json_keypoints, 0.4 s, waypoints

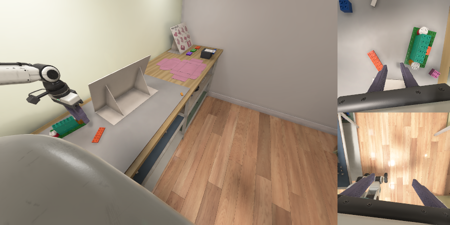R 330 -361 307, 0 0 -100, -16 -99 0, 128. L 268 633 93, 0 1 -100, -14 99 1, 44. Base. Head 30 46. Camera 140 40 563, 60 35 -72, 50 -87 0
{"right": {"points": [330.6, -361.2, 426.6, 342.5, -288.4, 306.5, 318.1, -434.3, 306.7]}, "left": {"points": [267.4, 631.8, 213.1, 263.3, 664.1, 93.3, 272.2, 601.2, 92.9]}, "base": [0.0, 0.0, 0.000], "head": [0.522, 0.801]}

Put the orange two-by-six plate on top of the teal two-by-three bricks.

{"right": {"points": [330.5, -361.4, 426.6, 342.5, -288.5, 306.5, 318.1, -434.4, 306.6]}, "left": {"points": [262.4, 553.8, 176.9, 248.4, 581.8, 56.8, 278.0, 525.6, 57.1]}, "base": [0.1, 0.0, 0.000], "head": [0.520, 0.801]}
